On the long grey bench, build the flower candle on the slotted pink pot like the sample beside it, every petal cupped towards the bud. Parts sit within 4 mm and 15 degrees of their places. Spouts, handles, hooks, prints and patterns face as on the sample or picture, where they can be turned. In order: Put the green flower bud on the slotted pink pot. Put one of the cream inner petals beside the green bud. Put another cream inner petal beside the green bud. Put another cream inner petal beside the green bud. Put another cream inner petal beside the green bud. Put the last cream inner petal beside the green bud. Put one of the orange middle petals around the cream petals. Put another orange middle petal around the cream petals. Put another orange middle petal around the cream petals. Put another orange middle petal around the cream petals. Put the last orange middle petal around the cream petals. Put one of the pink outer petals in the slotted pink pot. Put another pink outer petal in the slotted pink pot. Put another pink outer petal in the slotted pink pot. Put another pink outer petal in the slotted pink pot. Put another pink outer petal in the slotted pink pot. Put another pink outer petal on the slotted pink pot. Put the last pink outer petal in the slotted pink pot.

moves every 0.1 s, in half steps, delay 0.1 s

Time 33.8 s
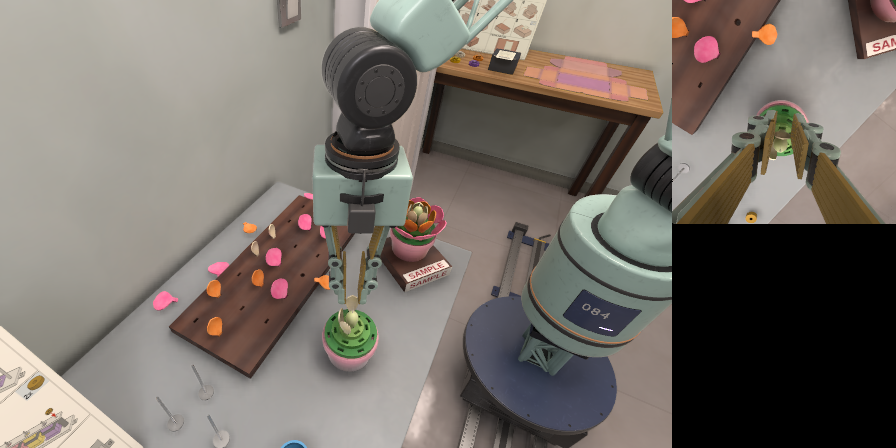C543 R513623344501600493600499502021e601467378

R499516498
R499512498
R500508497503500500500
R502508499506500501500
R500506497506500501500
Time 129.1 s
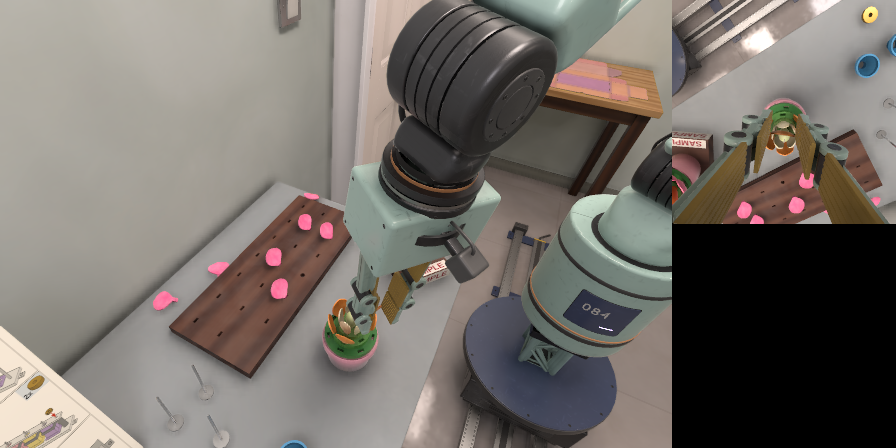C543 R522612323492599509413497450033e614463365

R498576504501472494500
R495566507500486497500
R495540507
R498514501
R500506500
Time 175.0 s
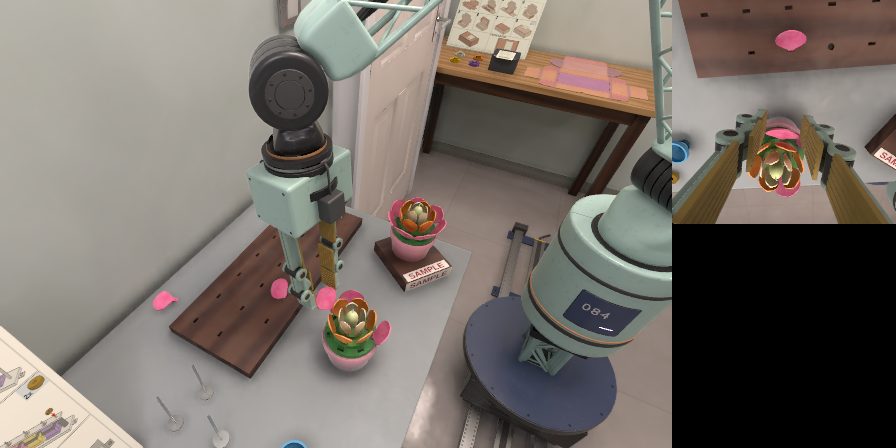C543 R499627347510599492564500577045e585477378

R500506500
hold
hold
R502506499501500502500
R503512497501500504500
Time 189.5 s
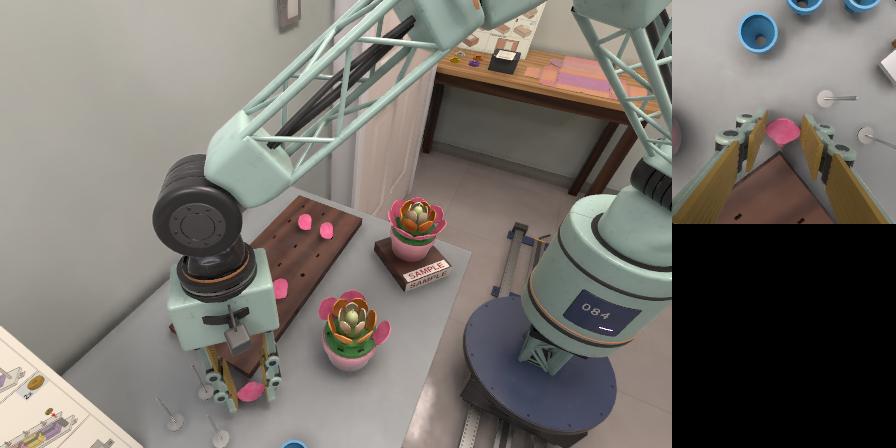C543 R473648312504599485405500470045e564503360

hold
hold
hold
R500502503
R499502506
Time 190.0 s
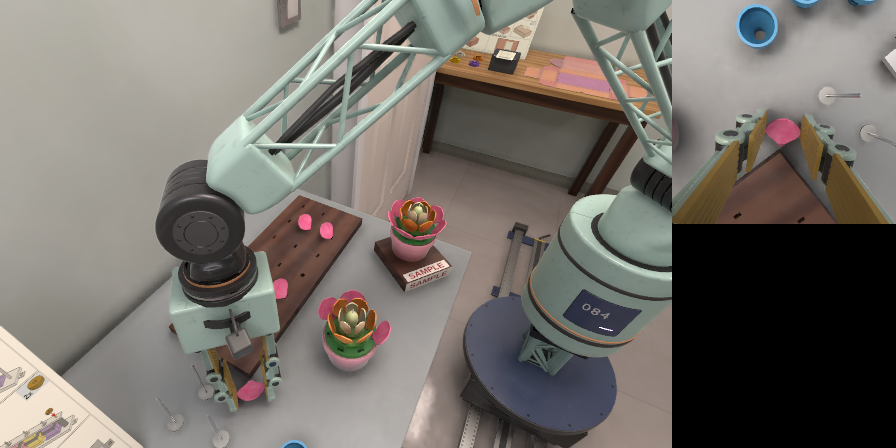C543 R473649312504599486405500470045e564503359

hold
R500498503
R498496504
R498492507
R496490511
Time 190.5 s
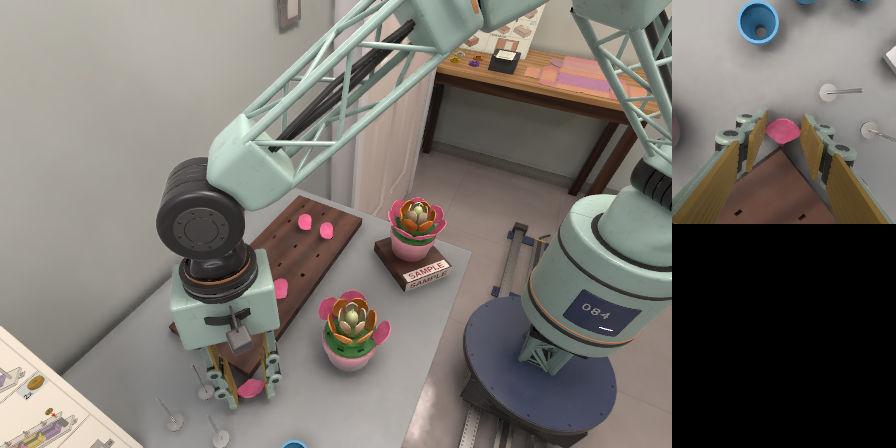C543 R473649314504599486405500470045e564503360

R496490511
R496492514
R496494514
hold
R498500504
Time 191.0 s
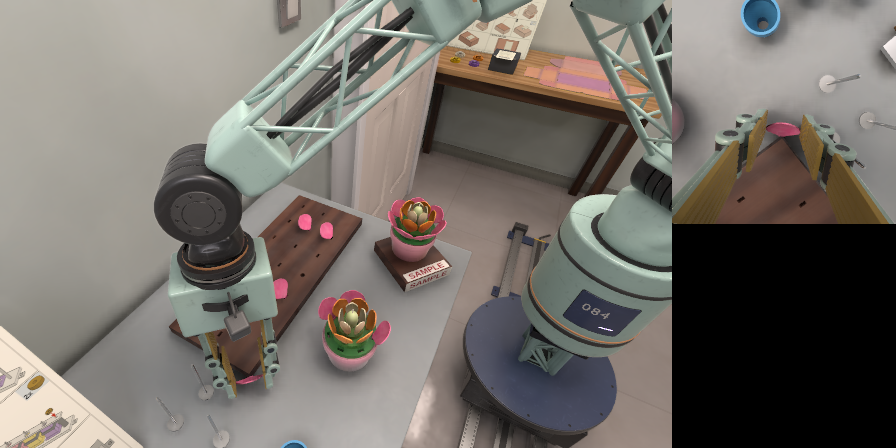C543 R472647317504599486405499470045e564502362

hold
hold
hold
R502486496
R502472493502502499500
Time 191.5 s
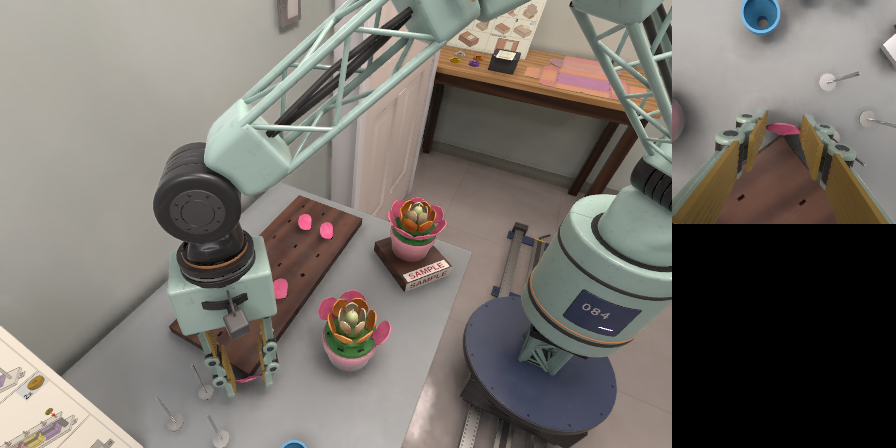C543 R472647317504599486405500470045e564502362

R507458489504508499500
R514456491509518498500
R541456497512532498500
R569458505516542497500
R594458510519550498500
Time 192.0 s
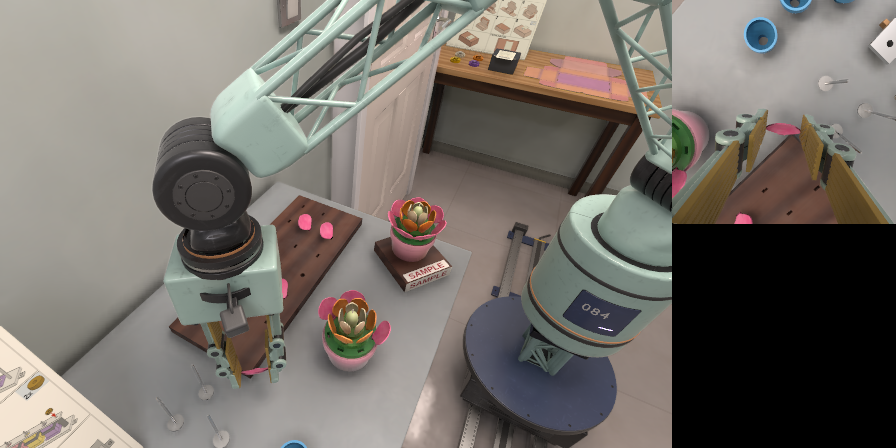C543 R478636315503600491401502487045e570496361

R602458514522554498500
R601460512520554499500
R590468511520550499500
R567482509517542499500
R541494505514534499500
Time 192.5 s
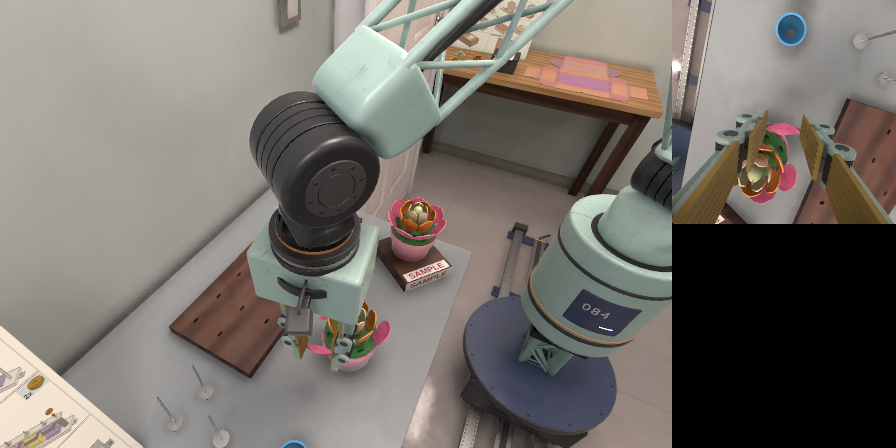C543 R502626319501600506406498534045e589480359

R517510504509520498500
R505518503505508496500
R503516503
hold
R500500500
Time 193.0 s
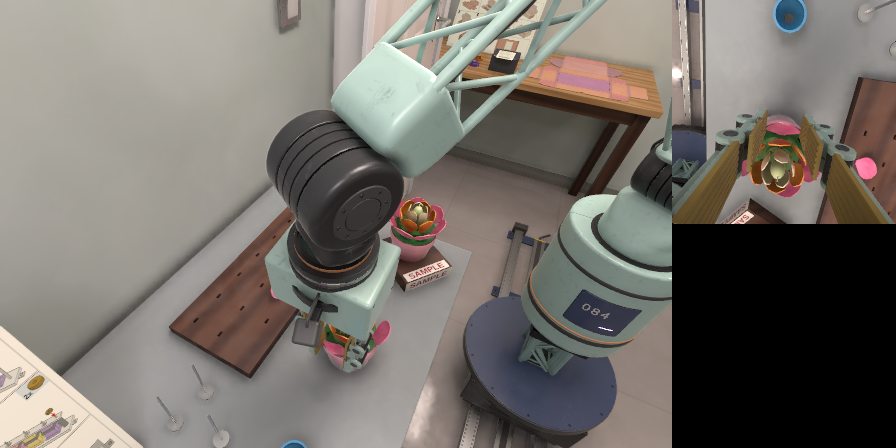C543 R506629320502599511411497546045e591479356

hold
hold
hold
R501508502
R503514503
R503516503
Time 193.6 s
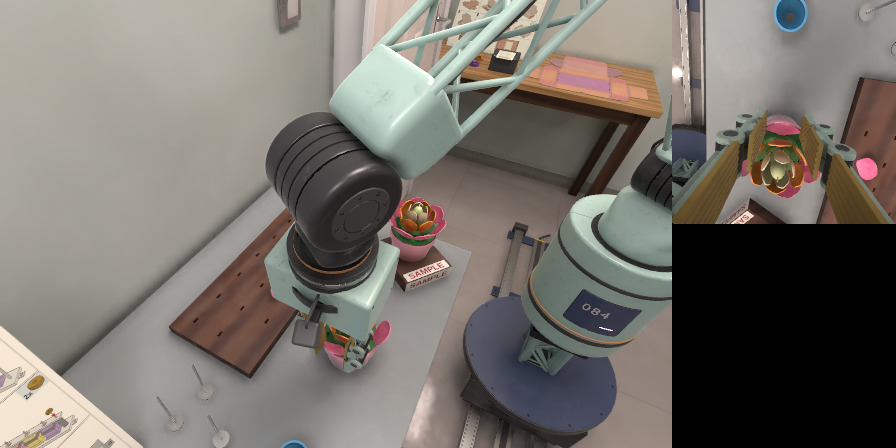C543 R506630320503599511411497545045e591480356

R503510503
R501508504495500504500
R502506506489500506500
R502504506487500506500
R503502503487500506500
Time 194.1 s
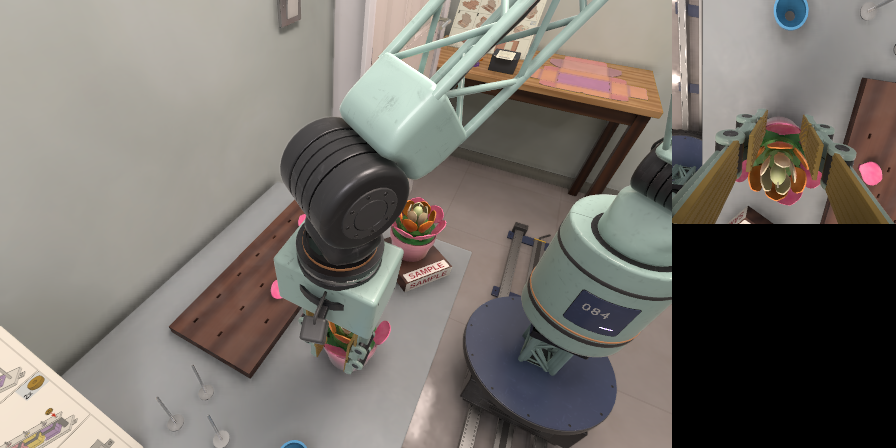C543 R507632321499600506411497545045e592478359

hold
R501498502
hold
hold
hold
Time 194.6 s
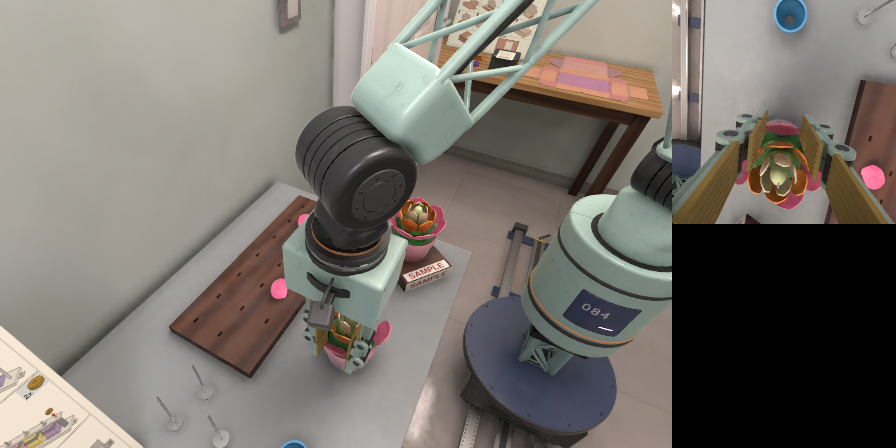C543 R507632321498600502411497546045e593476361

R500502500500500500507
hold
hold
hold
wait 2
R500484497
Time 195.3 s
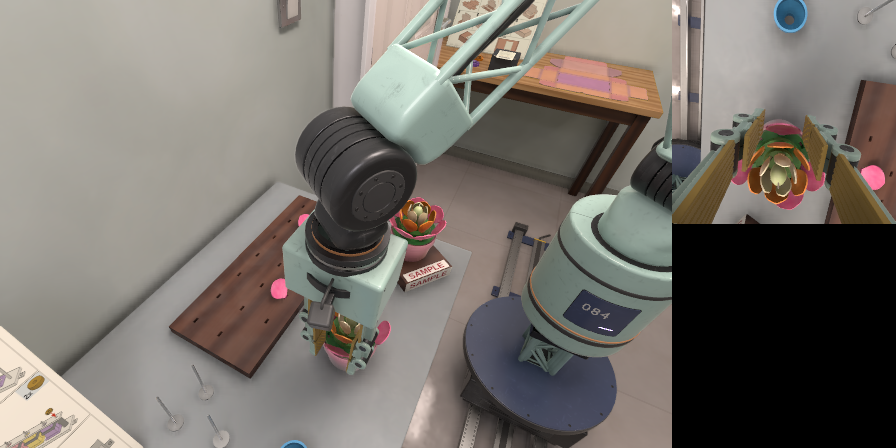C543 R507632321498600502411497546052e593476361

R498468494500502500500
R495448491500512500500
R489446493500526500500
R479460515499542498500
R463484543499556498500
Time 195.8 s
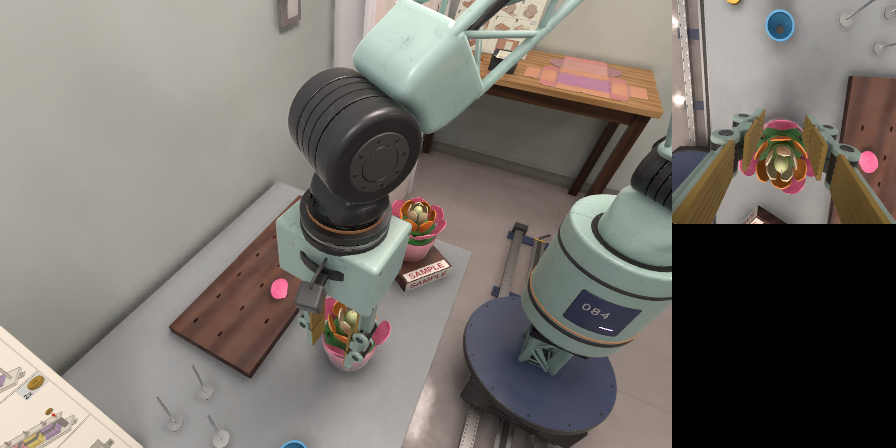C543 R505621321498600502420497560052e596474362

R449504570496566498500
R442510584496572498500
R437514593499574498500
R437520593499574498500
R438520595499574498500
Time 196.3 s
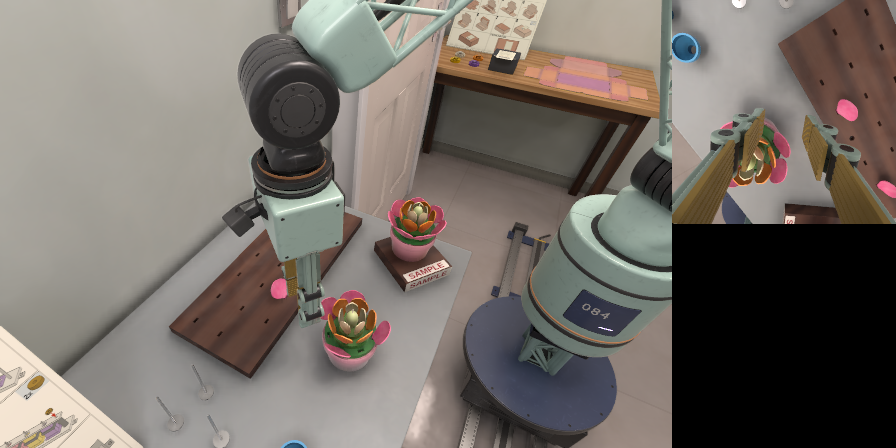C543 R491623340501600500467500594052e588477371

R440522594502574499500
R441524585503572497500
R449528573502566499500
R467536551503556500500
R485542526503544500500
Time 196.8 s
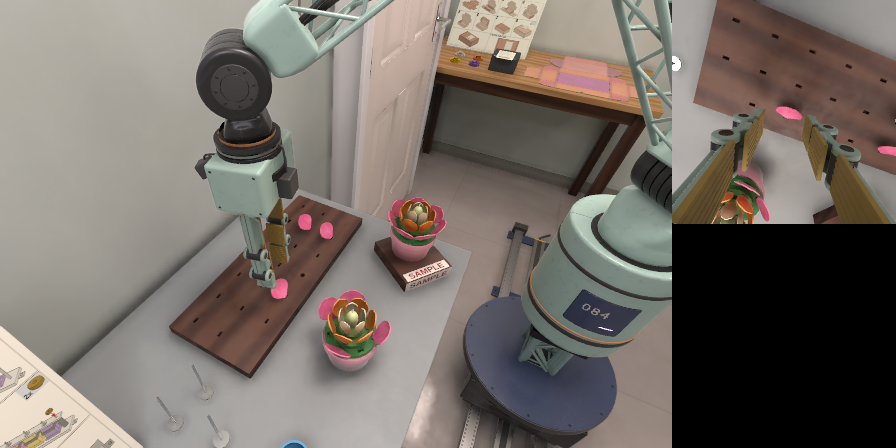C543 R476629362504600498530501595052e574485382

R495540507504526502500
R498532501503512503500
R503518497
hold
hold
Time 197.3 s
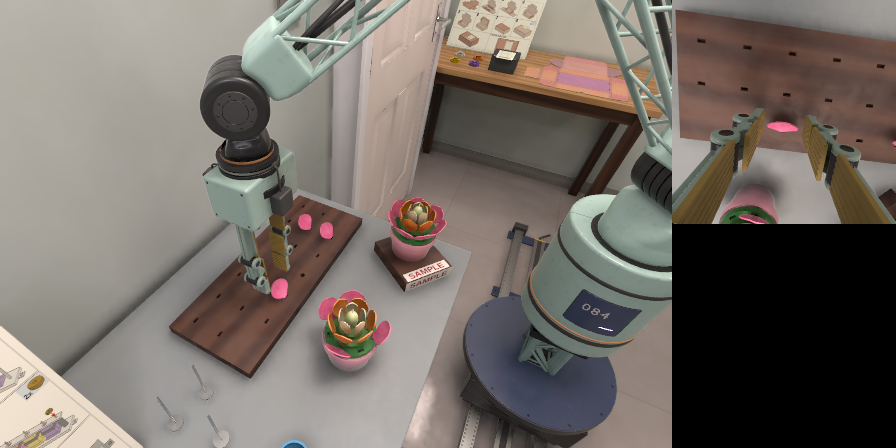C543 R475638364503600498547500588052e570489383

hold
R500508500
R500514500
R499524498
R499528498
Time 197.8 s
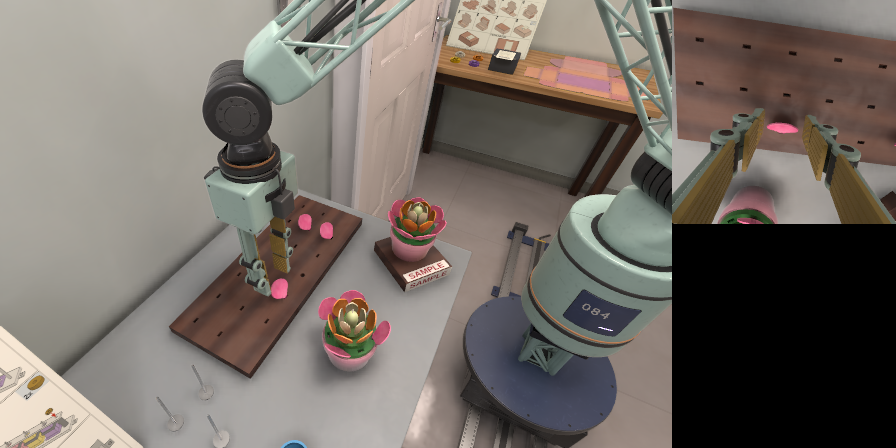C543 R475639364503600498546500589052e570490383

R500526500
R501516502
R501506502
hold
hold
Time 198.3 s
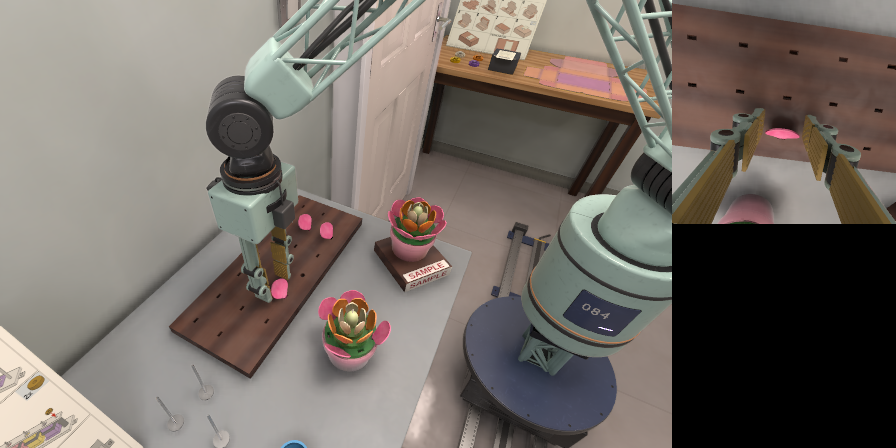C543 R475644364503600498546500589052e568492383

R499500498500500500493
hold
hold
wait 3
R498488501
R498474501500498500500
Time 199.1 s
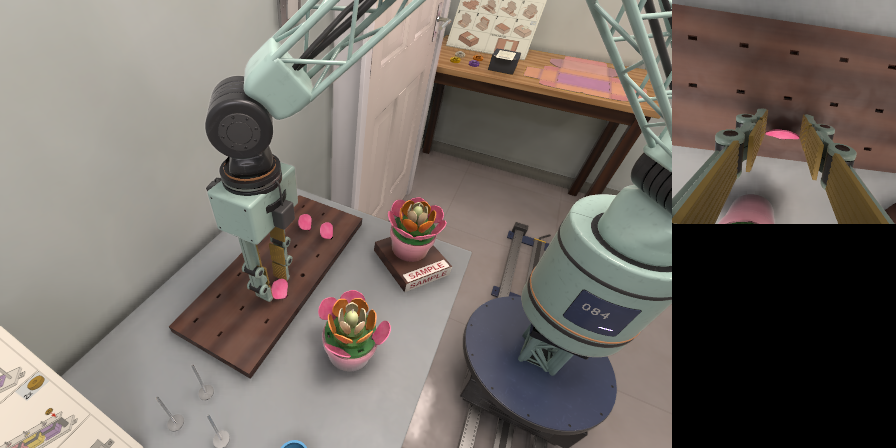C543 R475644363503600498546500589045e568492382

R500462497502490499500
R505458488500482497500
R516456463501472494500
R532454438501466494500
R544454415501460494500
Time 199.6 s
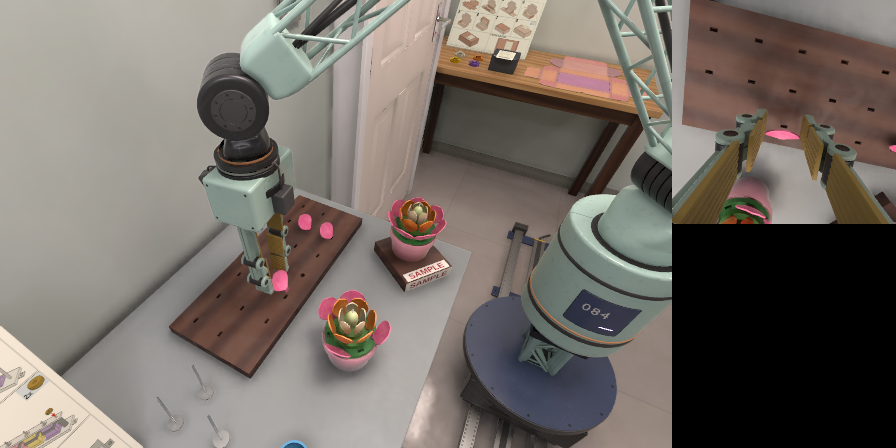C543 R477633359506600499532499595045e573488379

R551448408499458493500
R551450408499458493500
R548460414500460490500
R541472427498464491500
R531488446496470493500
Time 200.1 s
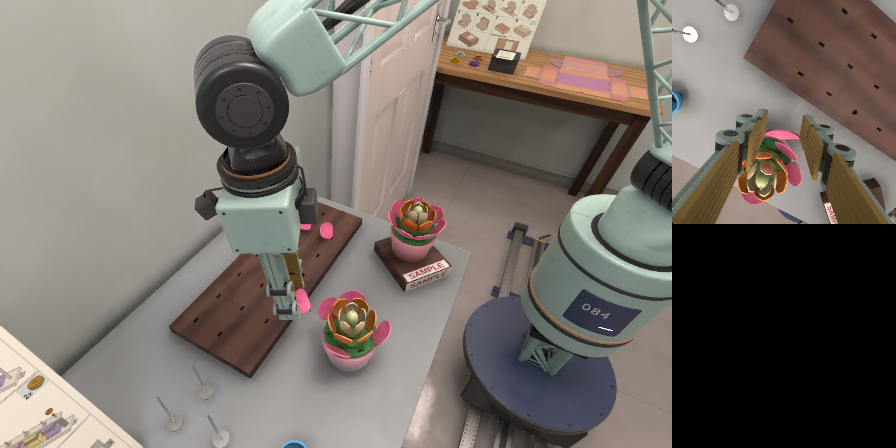C543 R489622338509600503499498600045e580483369

R522516474496478493500
R514540491498486494500
R508544501
R507530502497498497500
hold
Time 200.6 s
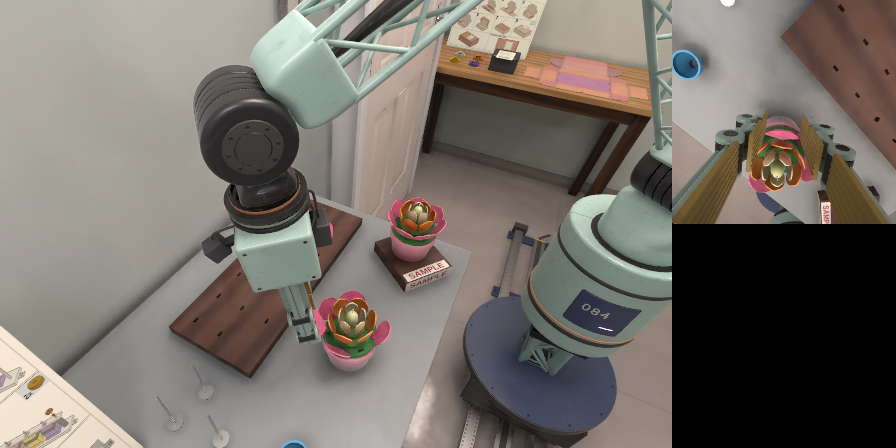C543 R495627331513599504481499598045e580485364

hold
R502500499
hold
hold
hold
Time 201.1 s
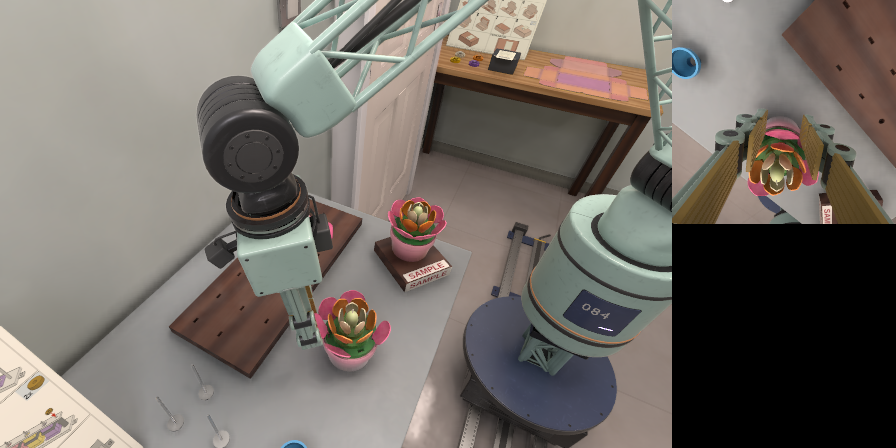C543 R495629331514599503480500598045e579486365

R500506500499500498500
R501514502495500497500
R501516502
R501510502498500501500
R503506500499500508500
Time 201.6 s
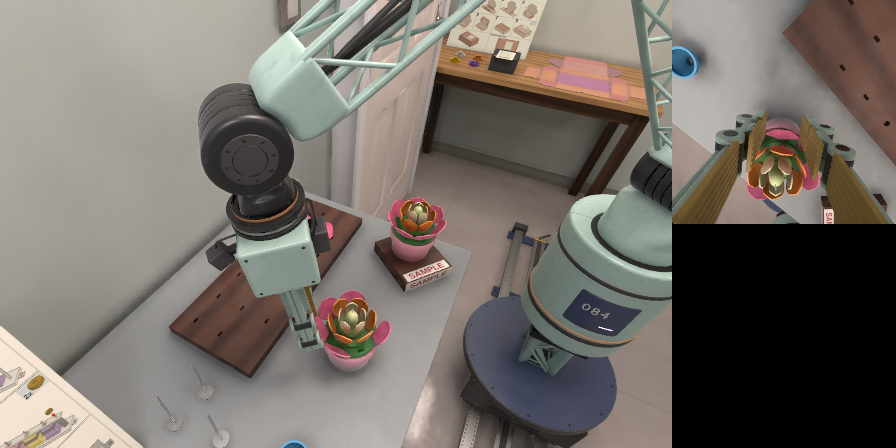C543 R495631331515599501480502598045e577487365

R506504501497500513500
R507500502497500513500
R506502501497500513500
hold
hold
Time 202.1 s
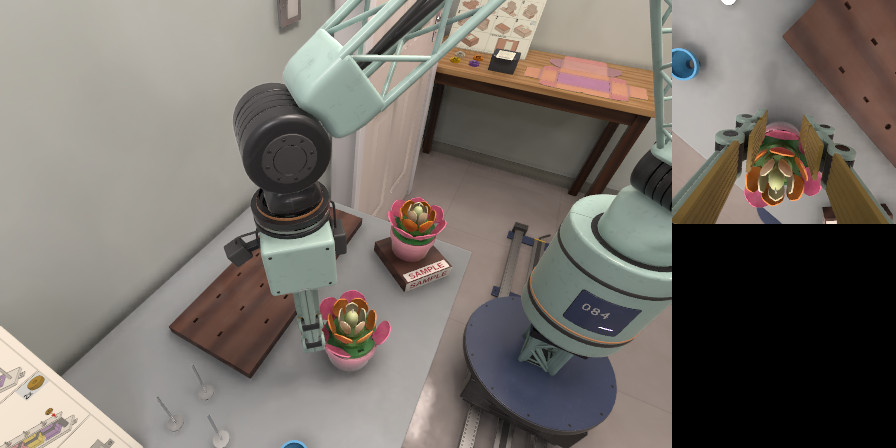C543 R497632331506600499480502598045e583482366

hold
hold
hold
R500500500500500500504
hold
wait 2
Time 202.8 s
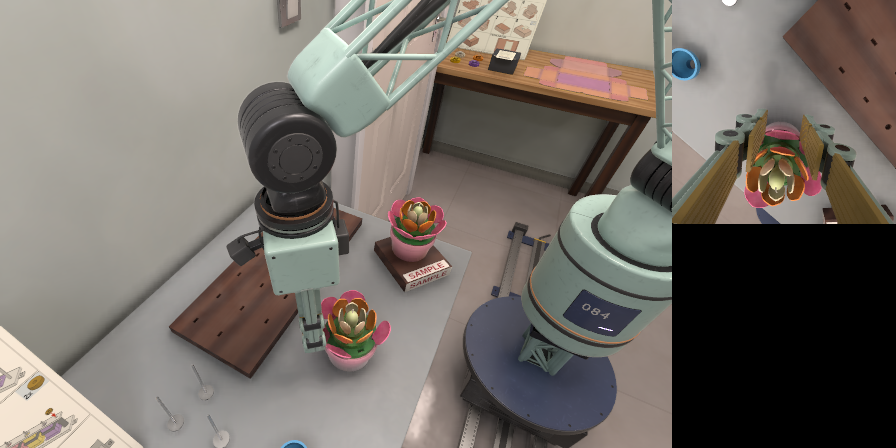C543 R497632331506600499480502598049e583482367

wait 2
R497486500
R494470499500500500503
R490454498
R488448502500502500500
R491460520500506500500
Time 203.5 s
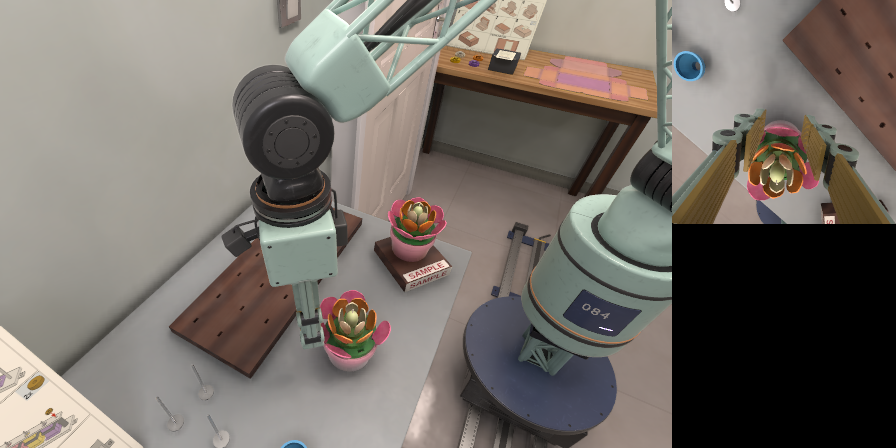C543 R495627331506600499480502598049e585480367

R496482545500512500500
R501506577500520500500
R504514603501526502500
R506518620501532502500
R505522625503532500500
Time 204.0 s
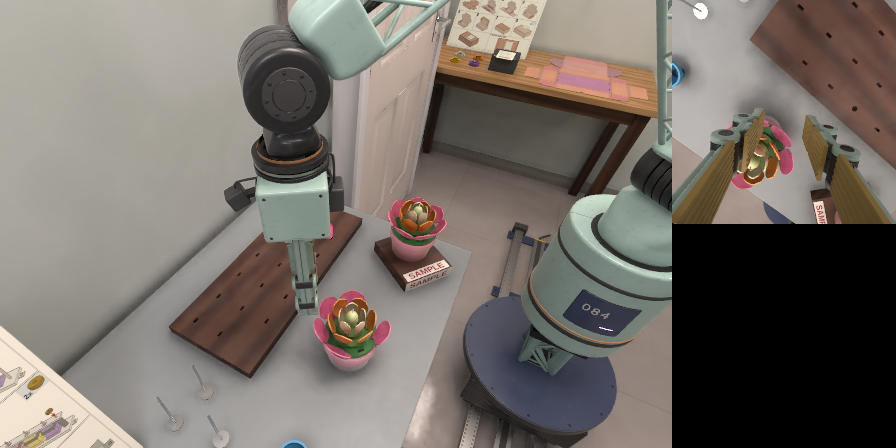C543 R495623346505600498494502600052e587476376

R505526628504532499500
R506526627504532499500
R509528627504534499500
R508528626504534502500
R507526619504530502500
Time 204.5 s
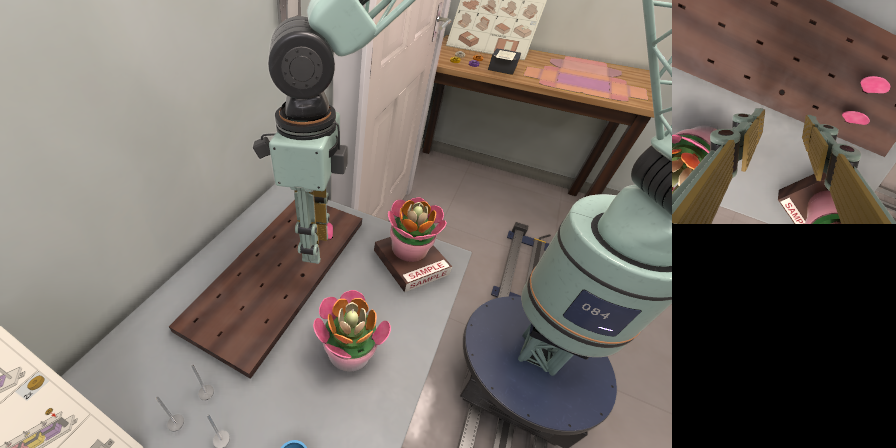C543 R496630382504600497527502596052e586474396

R505522607506526501500
R503518586506522501500
R503516563506516501500
R502516534504508499500
R500518513
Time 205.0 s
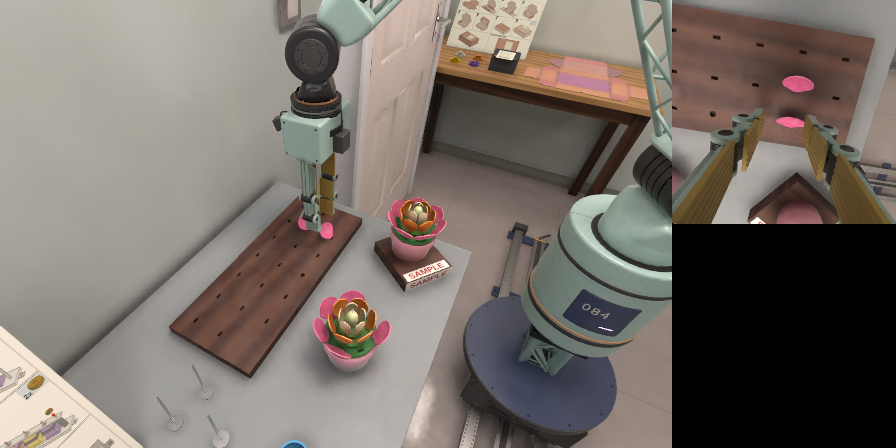C543 R497635404503600497545502589052e585475405

hold
R499504498503500500500
hold
R500500500
R500500500
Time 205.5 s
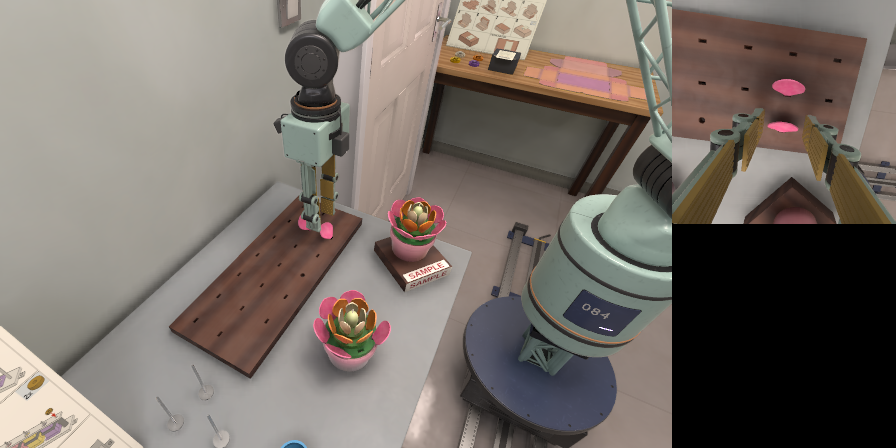C543 R497637406503600498546500589052e584476406

R500506500
R500514500
R500524500
R500530500
R500526500
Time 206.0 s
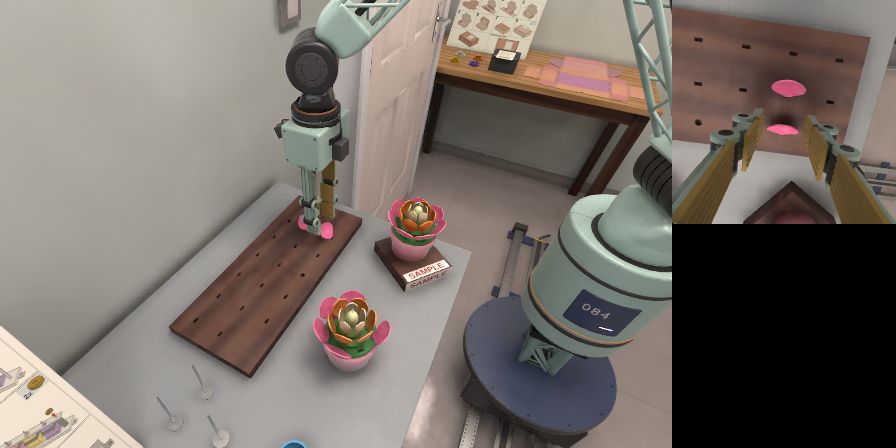C543 R497641406503600498546500589052e583477406

R500514500
R500506500
hold
hold
R500500500500500500493
hold
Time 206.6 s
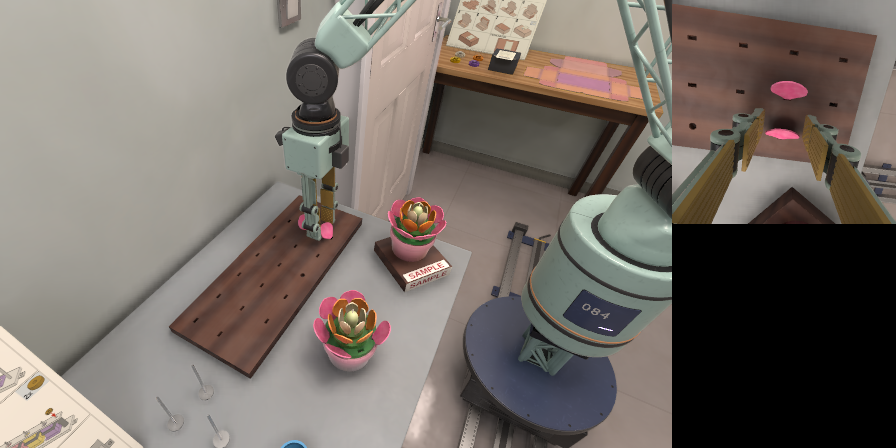C543 R497644406503600498546500589052e580478406

hold
hold
hold
hold
R500486500
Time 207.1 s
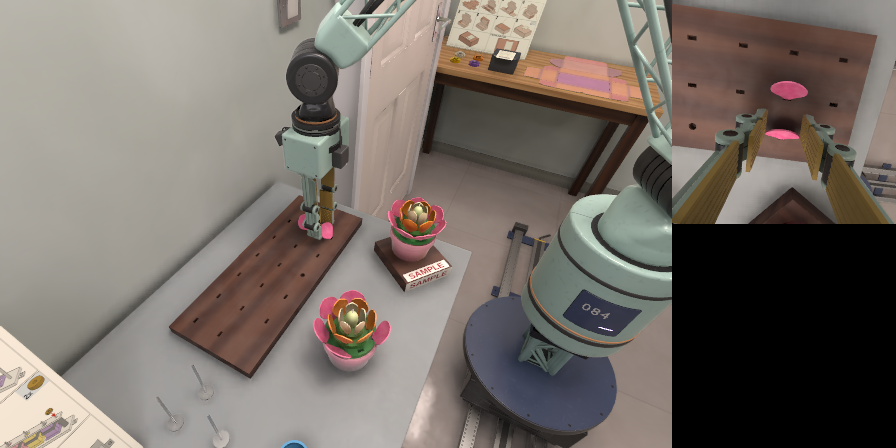C543 R497644406503600498546500589045e580479406

R498470501500502500500
R497454503500516503500
R496448498500532503500
R511452475498546501500
R525464451498558501500
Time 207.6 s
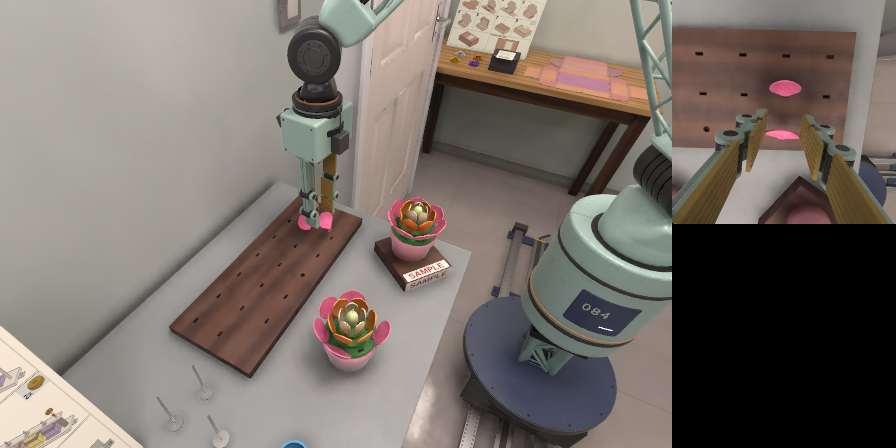C543 R497634405501600498560501580045e585475406

R538472430498566501500
R545474419497570503500
R550476412496570501500
R550476410496568501500
R550478410493568501500
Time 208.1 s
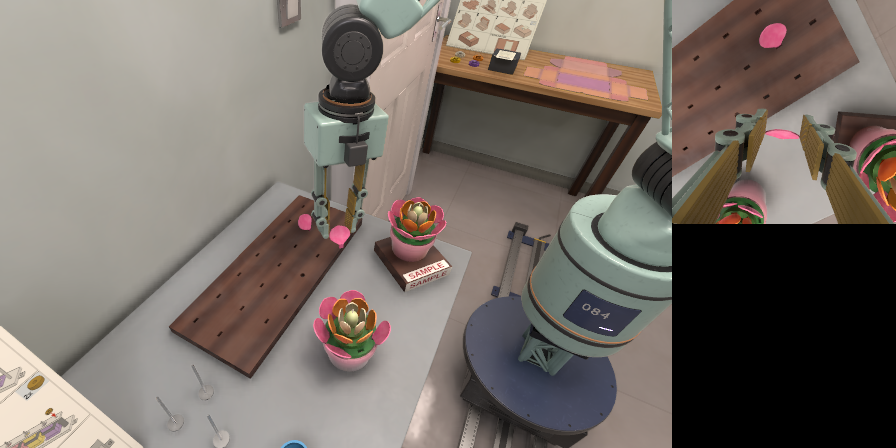C543 R508627386497600497595504531045e598466398

R551478408492568499500
R548480411492566499500
R548482411490566498500
R548482414489566499500
R543484417489566499500
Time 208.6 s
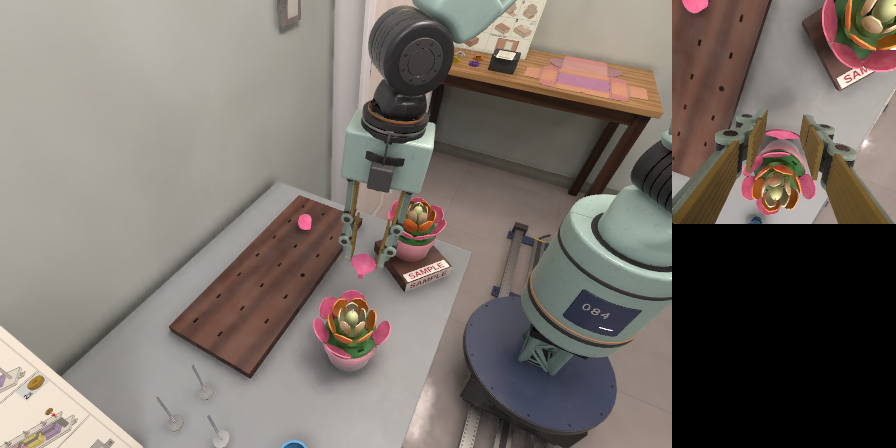C543 R522621360492599494593506464045e615458386

R540492426487564497500
R530500436487562497500
R515518459490552498500
R501536479490540498500
R494542492493524498500
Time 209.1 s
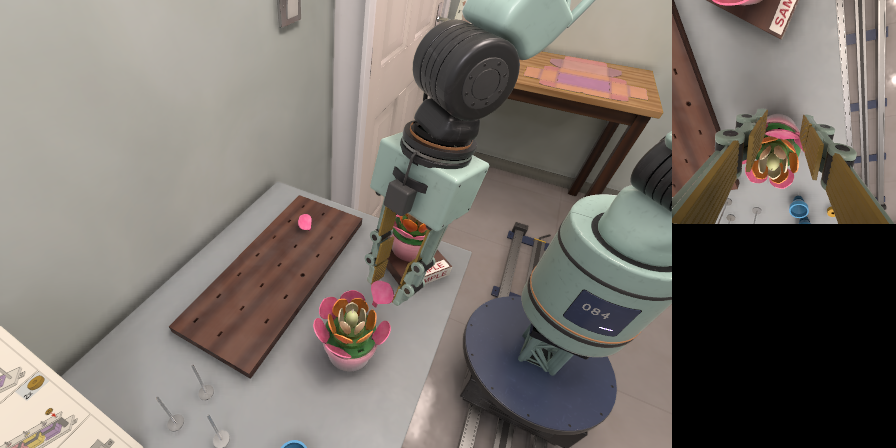C543 R529624346489599492564501423045e618458381

R493534498
R497518500
R498508501
hold
hold
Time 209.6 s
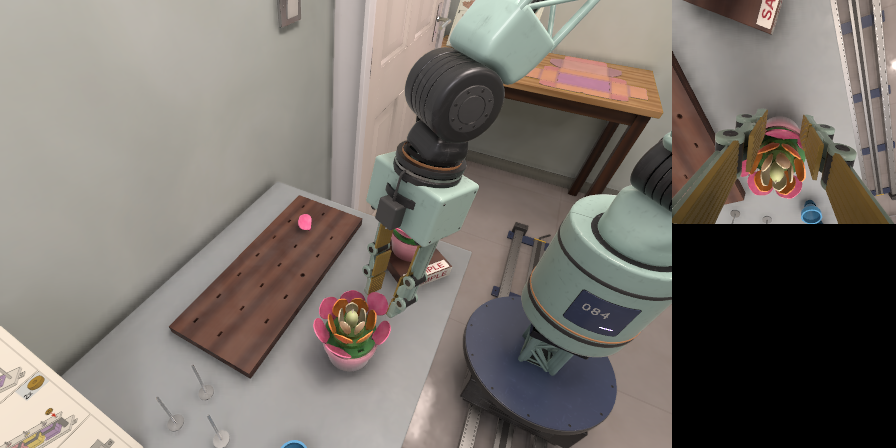C543 R528628346489599491561500421045e614459380

hold
R500506500498500501500
R499514498498502504500
R499516498
R497512497501500502500
R496508498503500495500
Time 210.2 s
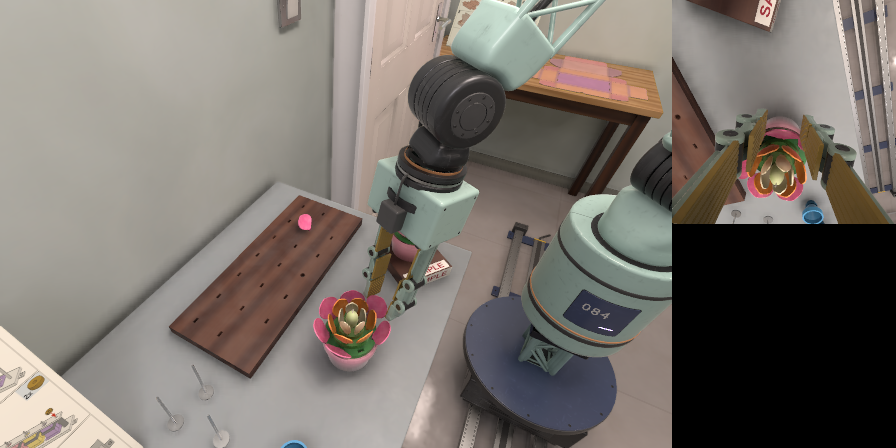C543 R528631345487599490560500420045e614460380

R495504497507500489500
R495502497508500488500
R496502495508500491500
R497502497506500495500
hold
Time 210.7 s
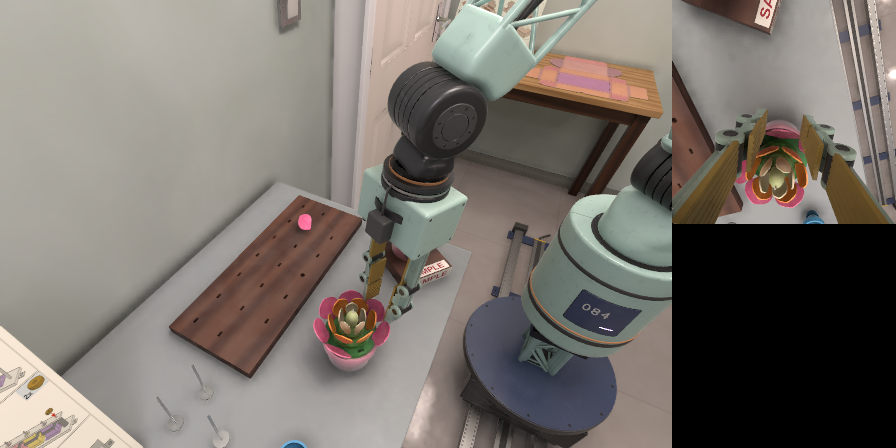C543 R527632345494600496560500420045e609463377

hold
hold
R500500500500500500504
hold
hold
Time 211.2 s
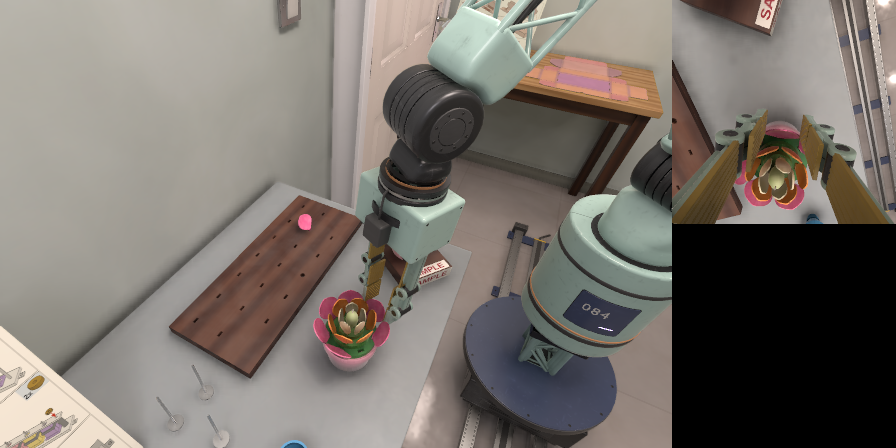C543 R526632344495600497560501420045e608463376

hold
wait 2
R503486503
R505472503500498500503
R507462505500488500500
R504468507502474499500
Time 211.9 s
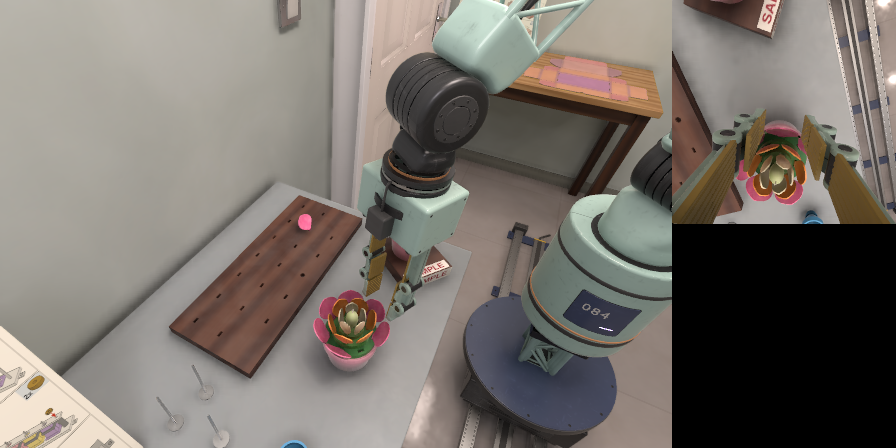C543 R527628345495600497561501421051e610462377

R490480526502458499500
R474494544502448499500
R457506567503442497500
R448510579504438499500
R445514590503436500500
